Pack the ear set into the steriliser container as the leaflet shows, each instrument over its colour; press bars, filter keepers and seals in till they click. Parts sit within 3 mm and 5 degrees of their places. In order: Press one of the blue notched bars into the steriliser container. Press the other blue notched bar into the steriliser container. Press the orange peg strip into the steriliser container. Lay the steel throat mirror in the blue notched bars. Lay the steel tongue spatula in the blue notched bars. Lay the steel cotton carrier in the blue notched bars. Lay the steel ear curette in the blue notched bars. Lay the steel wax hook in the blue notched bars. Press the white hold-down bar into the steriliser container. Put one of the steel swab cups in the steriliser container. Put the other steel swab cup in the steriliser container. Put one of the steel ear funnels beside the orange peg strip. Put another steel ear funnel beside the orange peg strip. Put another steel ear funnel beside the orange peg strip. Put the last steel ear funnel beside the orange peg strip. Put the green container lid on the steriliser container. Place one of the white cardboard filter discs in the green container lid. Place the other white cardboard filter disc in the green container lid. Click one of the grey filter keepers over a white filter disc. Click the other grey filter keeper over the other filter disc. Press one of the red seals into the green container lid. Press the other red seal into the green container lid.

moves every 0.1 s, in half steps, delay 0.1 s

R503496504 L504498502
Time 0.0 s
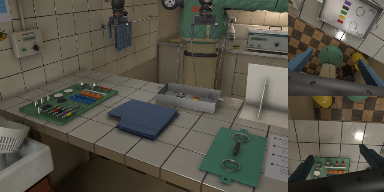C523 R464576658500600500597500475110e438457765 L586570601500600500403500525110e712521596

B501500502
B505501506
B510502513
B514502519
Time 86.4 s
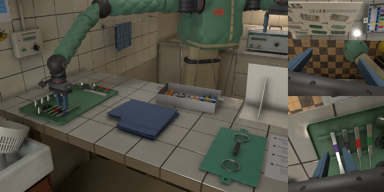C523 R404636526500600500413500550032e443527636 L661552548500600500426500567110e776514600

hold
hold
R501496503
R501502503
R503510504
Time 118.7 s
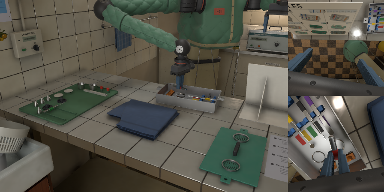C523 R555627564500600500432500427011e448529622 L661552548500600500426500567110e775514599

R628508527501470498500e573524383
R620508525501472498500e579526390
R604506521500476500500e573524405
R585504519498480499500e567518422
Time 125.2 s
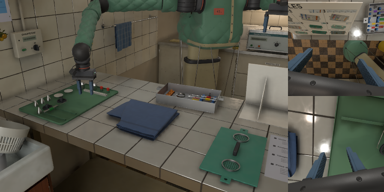C523 R426627544501600500401501517050e436523663 L661552548500600500426500567110e776514600

R375506481499528502500
R378506480499528502500
R387506485501526503500
R402506486501522503500
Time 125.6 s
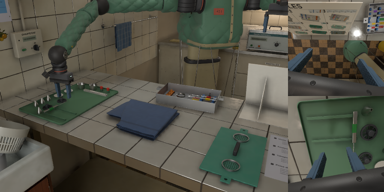C523 R399629540501600500407501537050e438524653 L661552548500600500426500567110e776514600

R429514490499516502500
R452524493499512502500
R474524498
R493518501
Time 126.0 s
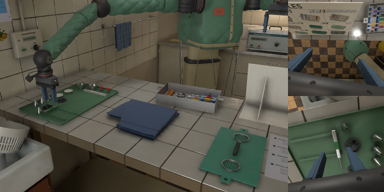C523 R384634538501600500412501548050e441527641 L661552548500600500426500567110e776514600

hold
R504498502499500502500
hold
hold
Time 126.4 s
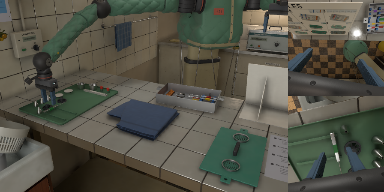C523 R384636537500600500412500548050e442528639 L661552548500600500426500567110e776514600

R503496504
hold
hold
R504494505
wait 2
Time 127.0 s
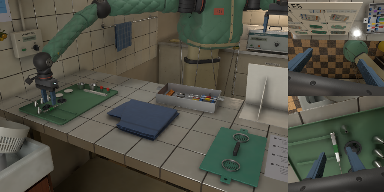C523 R384636538500600500412500548050e442528639 L661552548500600500426500567110e776514600

hold
R503502504500502500470
R504510502500504500500
R504518502500504500500
R503522504
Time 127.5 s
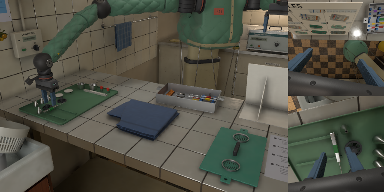C523 R384638537500600500413500549036e442528638 L661552548500600500426500567110e776514600

R503522504
R503520504
R503516504
R503510504e516510461
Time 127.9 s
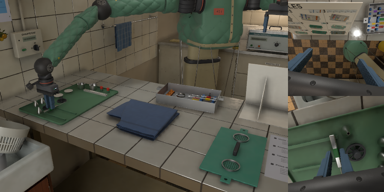C523 R384644537500600500413500550020e443530636 L661552548500600500426500567110e776514600

R503502504
hold
hold
R503496504500500500480
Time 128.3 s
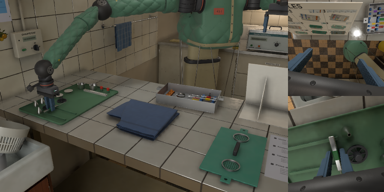C523 R384646537500600500413500550020e444530634 L661552548500600500426500567110e776514600

hold
hold
hold
hold
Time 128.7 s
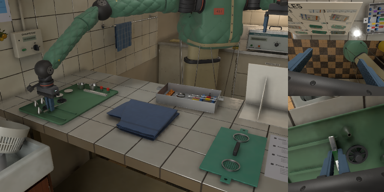C523 R384646537500600500413500550011e444530634 L661552548500600500426500567110e776514600

hold
hold
hold
R504492505
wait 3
R503484504
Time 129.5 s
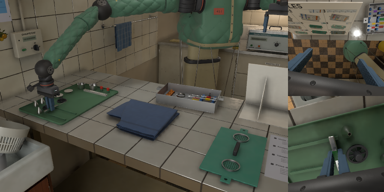C523 R384646538500600500413500550011e443530634 L661552548500600500426500567110e776514600

R503470504
R503446504
R509428505500498500500
R524418506500496500500
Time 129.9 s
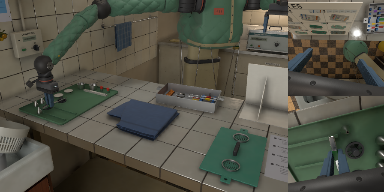C523 R384638537500600500413500550011e442528637 L661552548500600500426500567110e776514600

R543420508500492500500
R573436510500484500500
R601460513501476498500
R619480514501472498500
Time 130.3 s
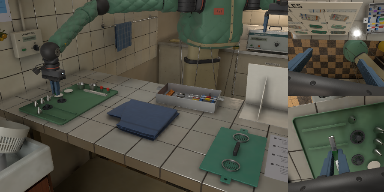C523 R396624539499600499409499541011e439524651 L661552549500600500426500567110e776514600

R630492515501470498500e499504524
R634498515501470498500e498506517
R633498516501470498500e498504508
R635500517501468498500
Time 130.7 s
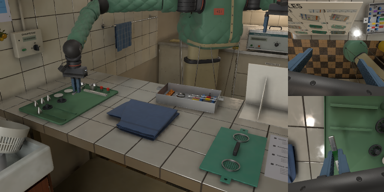C523 R423622541499600500402499521011e437524661 L661552548500600500426500567110e776514600

R634500519501468498500
R631498515501470498500
R636498515501470498500
R631500515501470498500e505506473
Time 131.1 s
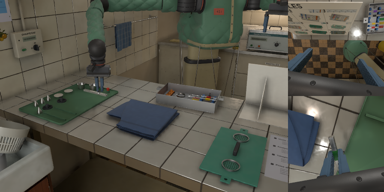C523 R451622545499600500400499498011e436523664 L661552548500600500426500567110e776514600

R633498516501470498500e507510468
R633498516500470500500
R631498515500470500500
R633502516501468498500
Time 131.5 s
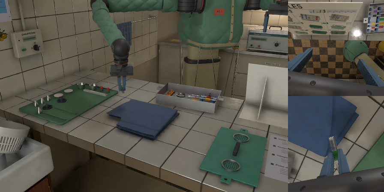C523 R479623548499600500403499476011e437524661 L661552548500600500426500567110e776514600

R631500515501470498500
R633502516501470498500
R631502515500470500500
R629504516500470500500
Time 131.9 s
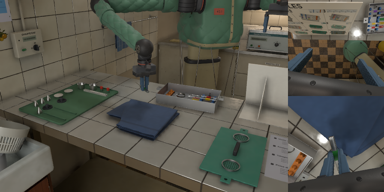C523 R507624550500600500411500454011e439524650 L661552548500600500426500567110e776514600

R631504515501470498500
R629504516501470498500e532510402
R630504517498470499500e540506395
R631504515498470499500
